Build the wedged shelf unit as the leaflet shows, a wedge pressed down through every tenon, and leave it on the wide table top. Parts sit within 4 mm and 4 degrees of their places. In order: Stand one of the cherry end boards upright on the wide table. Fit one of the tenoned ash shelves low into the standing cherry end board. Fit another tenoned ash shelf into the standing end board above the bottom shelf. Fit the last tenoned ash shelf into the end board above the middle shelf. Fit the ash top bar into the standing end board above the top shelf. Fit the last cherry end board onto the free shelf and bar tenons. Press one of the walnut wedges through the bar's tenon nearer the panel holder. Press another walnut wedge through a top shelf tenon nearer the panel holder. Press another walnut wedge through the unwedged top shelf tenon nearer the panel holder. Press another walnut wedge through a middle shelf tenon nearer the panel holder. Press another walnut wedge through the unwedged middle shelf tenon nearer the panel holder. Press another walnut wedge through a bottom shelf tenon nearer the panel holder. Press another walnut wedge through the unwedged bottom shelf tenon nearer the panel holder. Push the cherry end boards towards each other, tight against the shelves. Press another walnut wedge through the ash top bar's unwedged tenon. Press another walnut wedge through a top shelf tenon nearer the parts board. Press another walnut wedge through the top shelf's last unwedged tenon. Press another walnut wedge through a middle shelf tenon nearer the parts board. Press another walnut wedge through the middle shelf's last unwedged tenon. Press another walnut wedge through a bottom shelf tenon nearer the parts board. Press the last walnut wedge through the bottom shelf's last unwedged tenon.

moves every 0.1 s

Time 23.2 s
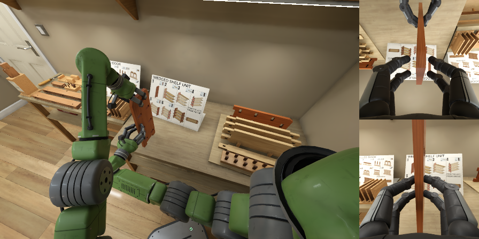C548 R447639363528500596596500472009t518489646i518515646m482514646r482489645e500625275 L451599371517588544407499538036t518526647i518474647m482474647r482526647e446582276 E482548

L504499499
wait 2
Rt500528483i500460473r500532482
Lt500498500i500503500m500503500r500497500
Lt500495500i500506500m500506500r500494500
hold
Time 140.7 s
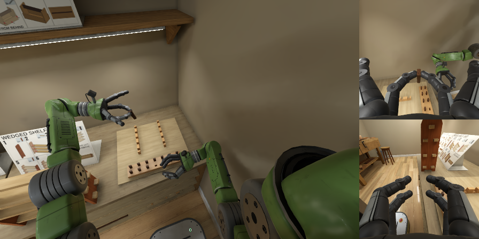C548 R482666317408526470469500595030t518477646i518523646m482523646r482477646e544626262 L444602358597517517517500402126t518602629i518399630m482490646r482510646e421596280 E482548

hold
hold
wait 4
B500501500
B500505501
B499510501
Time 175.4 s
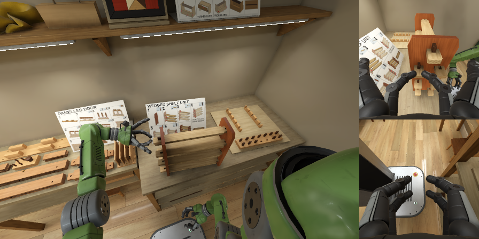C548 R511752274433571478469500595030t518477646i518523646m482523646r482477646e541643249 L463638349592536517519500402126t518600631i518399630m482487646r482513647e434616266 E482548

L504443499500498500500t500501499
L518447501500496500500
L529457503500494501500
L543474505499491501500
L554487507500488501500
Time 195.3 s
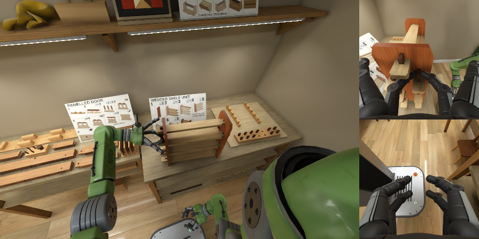C548 R511754274433571478469500595030t518477646i518523646m482523646r482477646e542643251 L477642351593531518519501402126t518602630i518399630m482490646r482510646e439620265 E482548

L502501499499501503500
L502502499499500504500
L502504499
L502505499500500501500
L501506499
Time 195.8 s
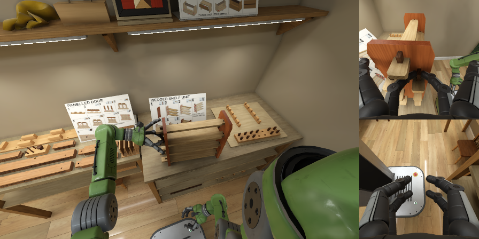C548 R511754274433571478469500595030t518477646i518523646m482523646r482477646e541643251 L478644351592536517518500402126t518602630i518399630m482490646r482510646e440620265 E482548

L500507499
L500508499500500499500
L500507499
L500505499501500499500
L500503499
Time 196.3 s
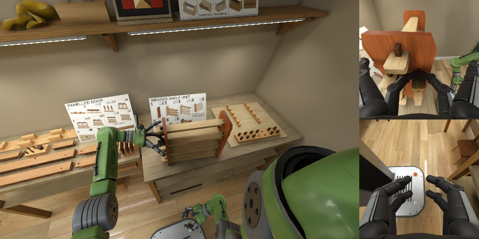C548 R511754274433571478469500595030t518477646i518523646m482523646r482477646e542643251 L478647351592535517518500402126t518602630i518399630m482490646r482510646e440621265 E482548

L500501499
hold
hold
Lm500494500r500506500
Lm500492499r500508499
Lr500507499
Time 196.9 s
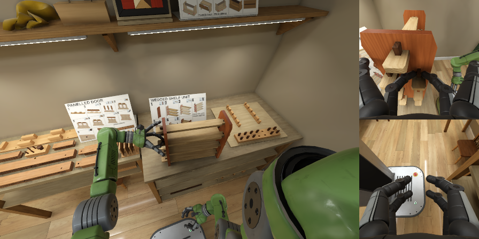C548 R511754274433571478469500595030t518477646i518523646m482523646r482477646e541643251 L478648351592535517518500402126t518602630i518399630m482487645r482513645e440621266 E482548

Lm500496500r500504500
Lm500501501r500499501
Lm500504501r500497501
Lm500504501
Lt500499500r500497501
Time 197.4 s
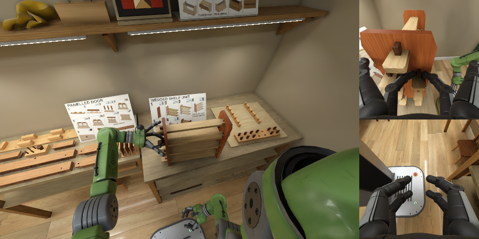C548 R511754274433571478469500595030t518477646i518523646m482523646r482477646e541643251 L478648351592535517518500402126t518602630i518399630m482486646r482514646e440621265 E482548

hold
hold
Lt500499500
Lt500500501
Lt500499501
L496499498
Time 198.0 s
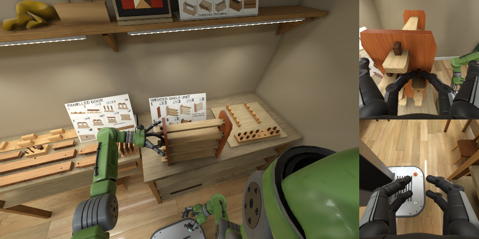C548 R511754274433571478469500595030t518477646i518523646m482523646r482477646e542643251 L478648351592535517518500402126t518601631i518399630m482487646r482513647e440621265 E482548

L490498497t500499500
L479493495t500501499
L472486494
L477472494500499500500t500501500
L488455496
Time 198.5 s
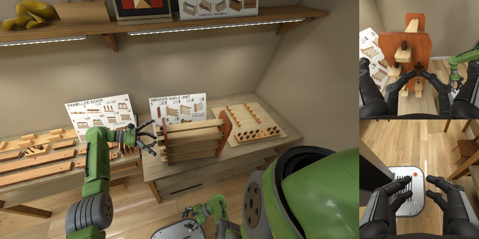C548 R511754274433571478469500595030t518477646i518523646m482523646r482477646e542643251 L468642349592535518519500402126t518601630i518399630m482487646r482513647e436618265 E482548

L503443497500498499500t500501499
L517440497500497499500
L534453496500495499500t500500499
L549469496500493499500
L562486495500491498500t500500501
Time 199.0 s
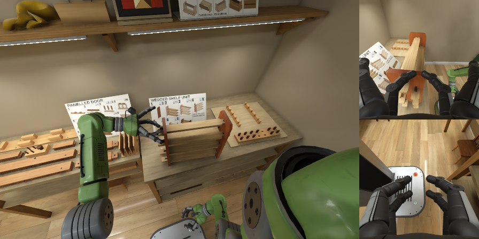C548 R511754274433571478469500595030t518477646i518523646m482523646r482477646e542643251 L480616348590534526527500404126t518601630i518399630m482487646r482513647e442614259 E482548

L570495495501489498500t500499501
L570499495501488498500t500499501
L564500495501489498500
L548501496501491498500t500501499
L530501497501494499500
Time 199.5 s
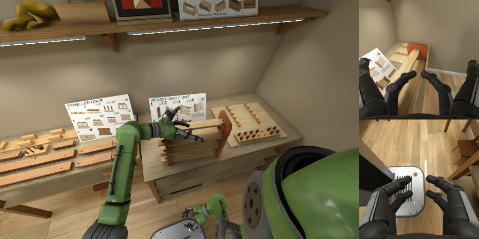C548 R511754275433571478469500595030t518477646i518523646m482523646r482477646e541643252 L513615347585531543545500411126t518600631i518399630m482487646r482513647e452619247 E482548

L514501498
hold
hold
hold
hold
